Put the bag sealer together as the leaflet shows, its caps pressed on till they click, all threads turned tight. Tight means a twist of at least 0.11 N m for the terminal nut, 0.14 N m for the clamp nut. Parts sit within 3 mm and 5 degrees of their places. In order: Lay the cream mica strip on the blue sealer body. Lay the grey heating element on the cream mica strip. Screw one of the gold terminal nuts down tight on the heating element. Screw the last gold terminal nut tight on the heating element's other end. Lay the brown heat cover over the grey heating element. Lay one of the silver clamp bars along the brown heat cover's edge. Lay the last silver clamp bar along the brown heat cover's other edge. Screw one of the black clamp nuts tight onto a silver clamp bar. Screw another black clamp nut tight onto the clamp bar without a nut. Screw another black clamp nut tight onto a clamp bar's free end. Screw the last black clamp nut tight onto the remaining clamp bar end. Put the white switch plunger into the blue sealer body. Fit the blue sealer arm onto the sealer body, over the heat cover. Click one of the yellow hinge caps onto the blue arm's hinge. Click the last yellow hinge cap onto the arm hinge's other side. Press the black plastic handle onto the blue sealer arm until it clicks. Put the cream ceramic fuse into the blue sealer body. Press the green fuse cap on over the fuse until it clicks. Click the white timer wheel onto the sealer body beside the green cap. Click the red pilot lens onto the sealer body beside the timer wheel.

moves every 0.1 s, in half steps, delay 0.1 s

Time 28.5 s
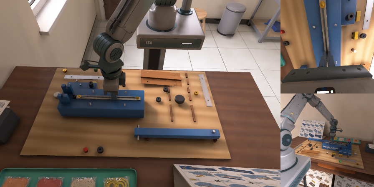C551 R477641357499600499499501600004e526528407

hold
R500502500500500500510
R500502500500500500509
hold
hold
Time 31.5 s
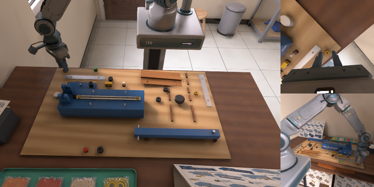C551 R410654409499600500423500564032e471535426

hold
R500508502
R500516502
R500520500
R500514500
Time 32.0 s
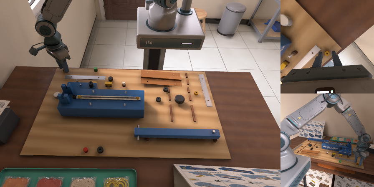C551 R410657409499600500423500564032e470537426

hold
R500502500
hold
R500500500
R500500500500500500476
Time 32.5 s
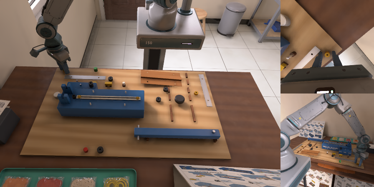C551 R410658409499600500423500564032e470537426

hold
hold
hold
R500496500
R500482500500498500500
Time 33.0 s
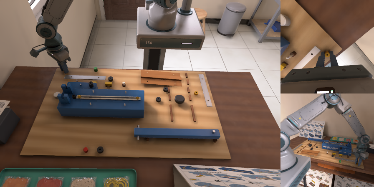C551 R410658409499600500423500564017e470537426

R502468496500494500500
R511464484500476500500
R519468471500454500500
R528468457500434500500
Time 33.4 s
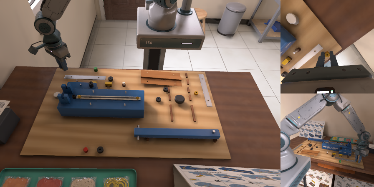C551 R412651406499600500413499549017e473533427

R532462447500420500500
R535460444500412500500
R535460442500410500500
R537462442500410498500
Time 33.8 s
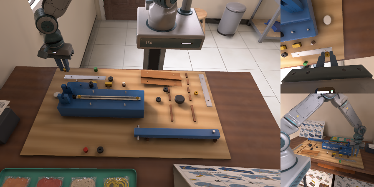C551 R419643394499600500401499490016e477528429

R537460442500410498500
R535460442500410500500e516486501
R535460442500412500500
R537462442500412500500
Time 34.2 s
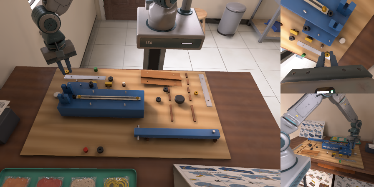C551 R427635382500600500427500431016e480525430

R535462444498410500500
R535466444498408500500
R535472442500408500500
R537486440500408500500
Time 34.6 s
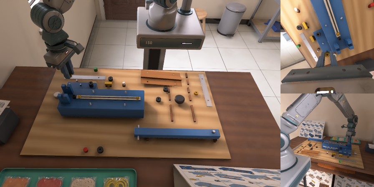C551 R434628370499600500486499401016e481524430

R537498442500410500500
R532518449500422500500
R526534459500436500500
R517542471498456498500
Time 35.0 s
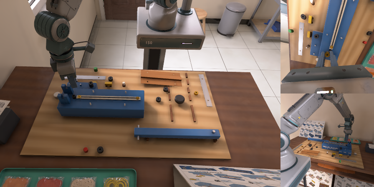C551 R441631359499600500542500409016e479528427

R509540482498474500500
R504526494500488500500
hold
R500500500
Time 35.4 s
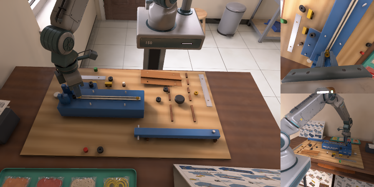C551 R443636357500600500553500415016e477532425

hold
hold
R500504500
R500508502
R500510502
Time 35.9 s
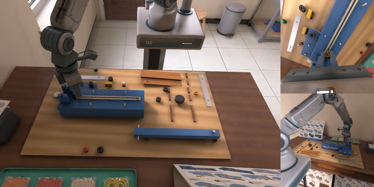C551 R443637357500600500553500415016e477532424

R500508500
R500506500
R500506500
R500506500
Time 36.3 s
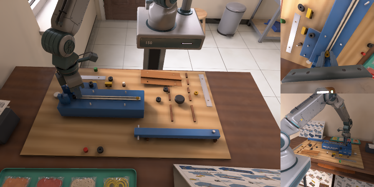C551 R443639357500600500553500415016e476533424

R500504500
hold
hold
R500500500500526500500
R500500500500554500500
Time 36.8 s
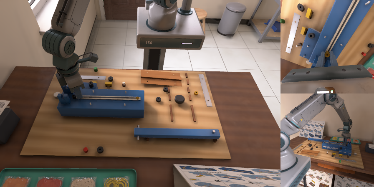C551 R443639357500600500547500412016e477533423

R500500500500584502500
R500500500500602502500
R500500500500612500500
R500500500500614500500
